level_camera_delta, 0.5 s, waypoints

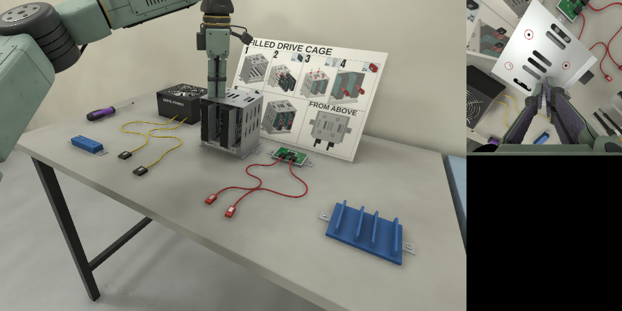R -35 204 666, 0 100 0, 14 0 -99, 5. Base. Camera 368, 2 51 86, 100 -4 0

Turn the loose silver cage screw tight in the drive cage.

R499506497500556500496 B500500500
